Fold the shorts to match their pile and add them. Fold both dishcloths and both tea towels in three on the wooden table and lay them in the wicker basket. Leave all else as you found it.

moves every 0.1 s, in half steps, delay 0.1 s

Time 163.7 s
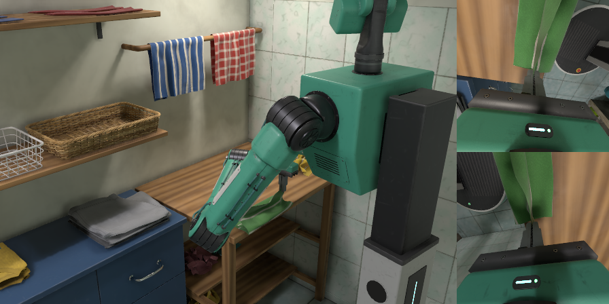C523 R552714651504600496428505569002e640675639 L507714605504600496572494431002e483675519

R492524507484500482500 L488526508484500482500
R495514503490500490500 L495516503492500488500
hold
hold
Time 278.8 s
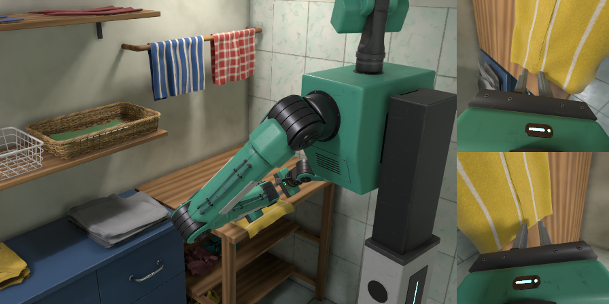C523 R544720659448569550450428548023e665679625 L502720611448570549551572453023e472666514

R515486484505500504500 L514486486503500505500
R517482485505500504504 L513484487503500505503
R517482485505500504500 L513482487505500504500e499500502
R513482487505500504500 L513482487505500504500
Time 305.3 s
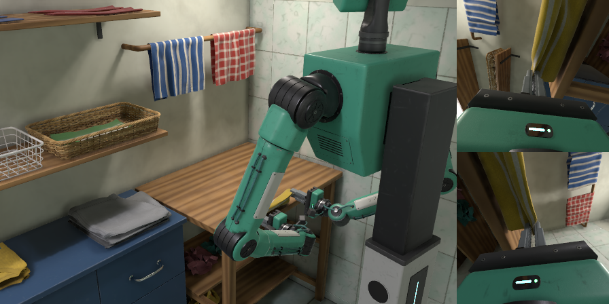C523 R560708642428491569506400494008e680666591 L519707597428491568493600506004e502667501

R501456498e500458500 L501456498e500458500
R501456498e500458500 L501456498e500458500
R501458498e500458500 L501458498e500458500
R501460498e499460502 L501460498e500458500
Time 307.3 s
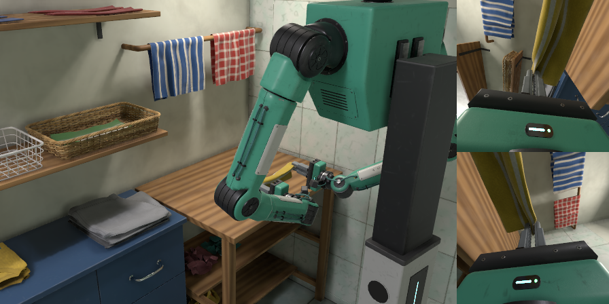C523 R561680642428491569506400494008e679638592 L519680597428491569493600506004e503640502

hold
hold
B500504500
B501511500
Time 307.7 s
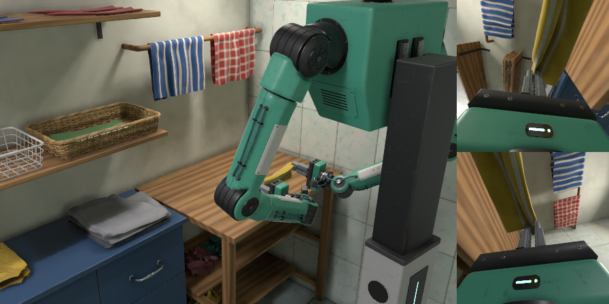C523 R561680642428491569506400494008e678638591 L519680597428491569493600506004e502640501

B501521500
B501530499
R493496492 B502538499
B503545500
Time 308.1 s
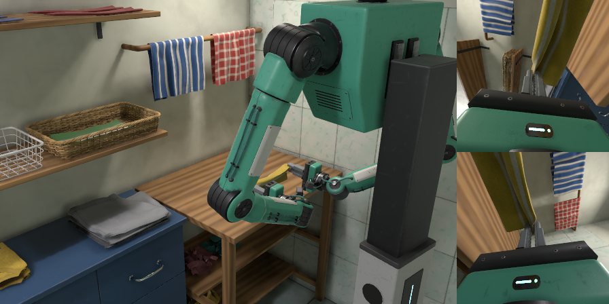C523 R552680636428491569506400494008e668638584 L511680591428491569493600506004e492640495

B503551500
B503556499
B503561499
B503565500
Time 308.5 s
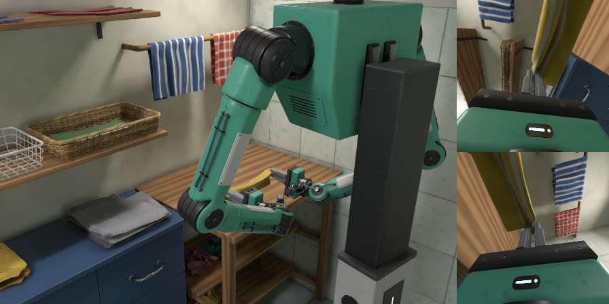C523 R533680623428491569506400494008e648638571 L492680579428491569493600506004e471640481

B504568500
B504569499
B504568499
B504567500
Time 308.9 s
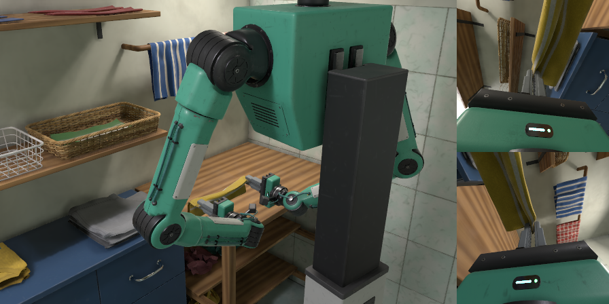C523 R508680607428491569506400494008e623638554 L466680562428491569494600506004e446640465

B504564500
B503561499
B503557499
B503551500
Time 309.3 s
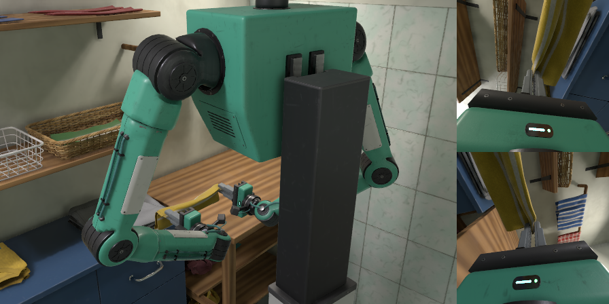C523 R484680591428491569506400494008e600638539 L443680547428491569494600506004e423640450

B502545500
B502537500
B502529500
B501521500
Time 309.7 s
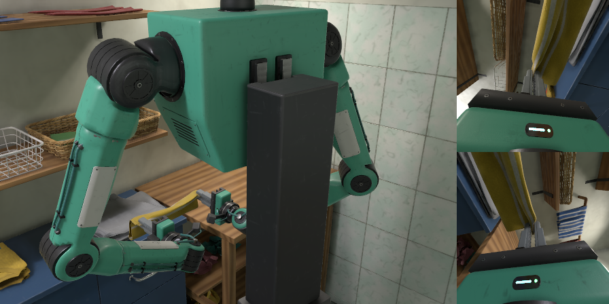C523 R468680581428491569506400494008e586638530 L427680536428491569494600506004e409640441

B500512499
hold
hold
hold
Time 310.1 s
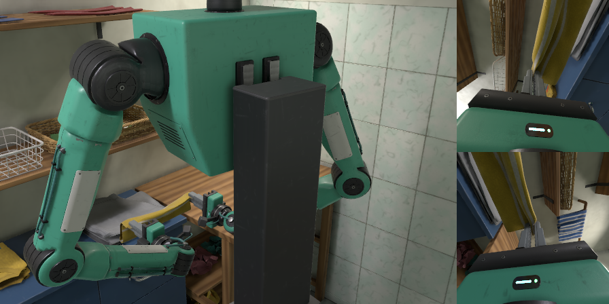C523 R465680579428491569506400494008e583638528 L424680534428491569494600506004e406640439

hold
hold
hold
hold
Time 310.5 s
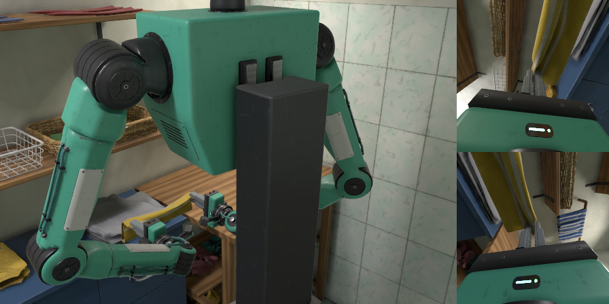C523 R466680579428491569506400494008e583638528 L424680534428491569494600506004e406640439

hold
hold
R493460505498500499500 L493460505498500499500
R484424513497500497500 L486424511497500497500
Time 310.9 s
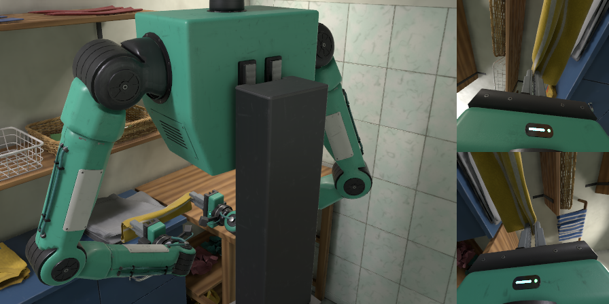C523 R465680579428492569506400494008e584638527 L424679534428491569494600506004e405639439

R480410515497500497500 L480412515498500496500
R480412515498498496500 L477412515500498497500e461482497
R481412518498498496500 L479412516498500499500e462482503
R481414518497500497500 L481416518497500497500e468484502
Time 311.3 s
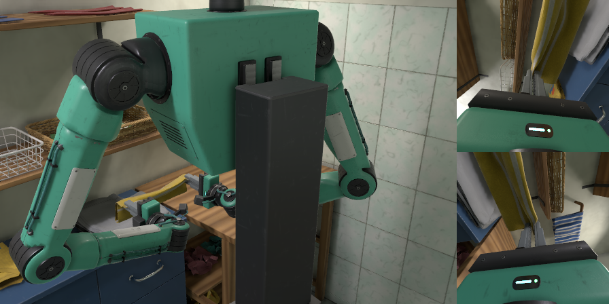C523 R461660583428495569503400496008e586637522 L419660538428495569496600504004e396635437

R479416519497500497500 L478416518498500496500e471484505
R478416518497500497500 L478416518498500496500e472484509
R478416521 L478418518e476486511
R478416521498500499500 L476420520497498497500e477488515
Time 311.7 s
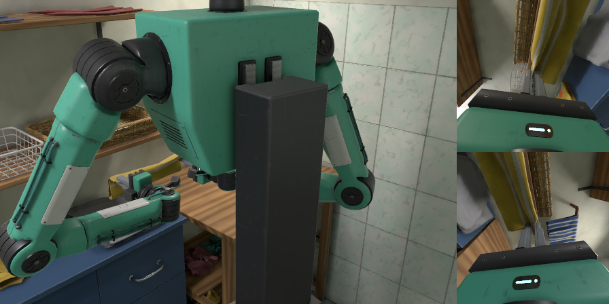C523 R456642588428499569501400500008e579640512 L415642543428499569499600501004e390632439

R477416522495500493500 L478418521495498493500e476486520
R478420524492500491500 L478416524492500491500
R478420524490500490500 L478416524492500491500
R476418520490498490500 L476416520492500491500
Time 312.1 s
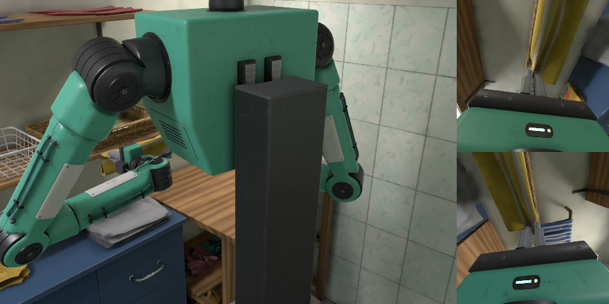C523 R450624593428505569496400504008e577640536 L409624548427506569505600496004e386629444

R473418517490498490500 L474418520492500491500e479486542
R471424520490500490500 L471422523492500491500e475482550
R467434528490500490500 L470432527490500490500
R465444531490498490500 L466442532490500490500
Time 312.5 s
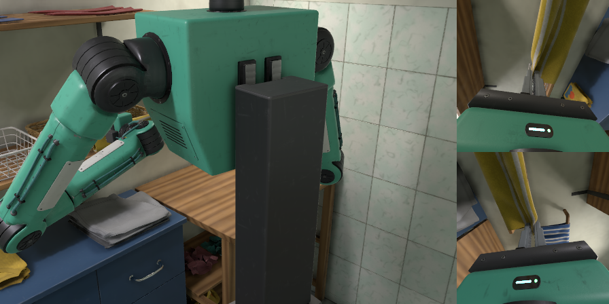C523 R444607599429516568488401511008e565637557 L403607554428516568512599489004e382626454

R459450539487500487495 L459452539489500486500
R452458544485500483500 L452458544485500483500
R443464552484500482500 L443464549484500482500
R438468558484500482500 L438468555484500482500e474464554
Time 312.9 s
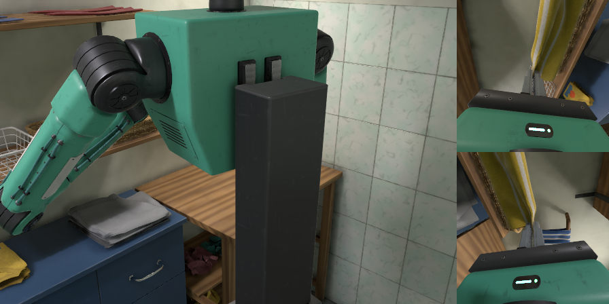C523 R434597608431531566477405521005e546631574 L393597563431531565522595479004e378621465

R436474557483500483500 L436476557484500482500
R438484555483500483500 L438484555485500483500
R440496555485500483500 L442496553485502483500
R443506554485500483500 L443506554484502482500
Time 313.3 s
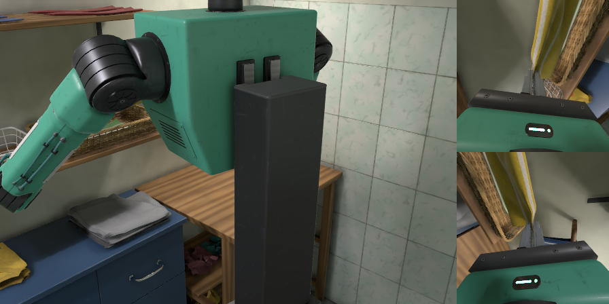C523 R419593622436548560465412533005e527621585 L378593576436547560535588468004e374614475

R443518552484500482500 L443518554484500482500
R446524551484500482500 L446526551484500482500
R454530545483500483500 L455530543484500482500
R462532534484500485500 L464532532485500483500
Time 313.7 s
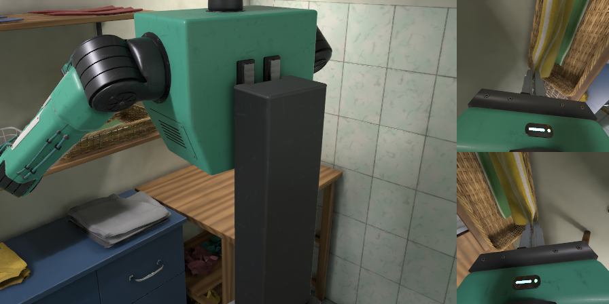C523 R407598634444563553454423543005e513612590 L366598589444563553546577457004e374609483

R477532522487500487500 L477532522487500487500
R486530514490500490500 L483530515490500490500
R491532511492500491500 L488530511492500491500
R491534508492500491500 L492534509493502492500
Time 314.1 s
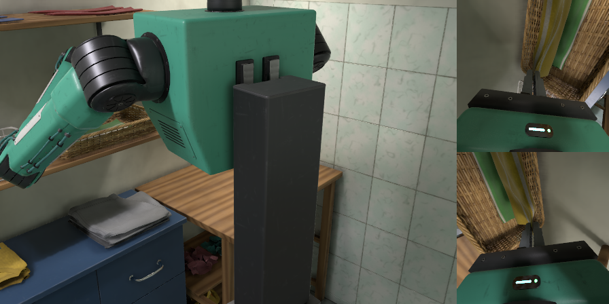C523 R401606639450573547447432550004e507608591 L360606594451573547554568450004e374607487

R492536507492500491500 L495536506492502494500
R496534505493500492500 L497534503492500491500
R502520501497500495500 L499520502
L501504498498500499500
